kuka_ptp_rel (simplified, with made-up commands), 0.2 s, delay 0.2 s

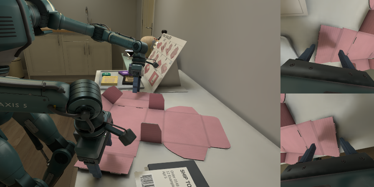R joints 71 51 -84 79 98 -70 23, 520 -266 832, 1 34 -94, -1 -94 -34, 79. L joints 67 45 -77 79 93 -73 30, 523 218 831, -1 -34 -94, 0 -94 34, 78. Torso joints 382. Base. Camera 667 -641 1179, -13 91 -39, 99 16 3

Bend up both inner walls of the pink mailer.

R: PTP_REL {A1 -1.55, A2 1.16, A3 3.04, A4 -1.18, A5 5.91, A6 -0.79, A7 -4.33}
R: GRIP(44.0)
L: PTP_REL {A1 -1.59, A2 1.37, A3 2.88, A4 -0.72, A5 5.96, A6 0.30, A7 -4.36}
L: GRIP(43.9)
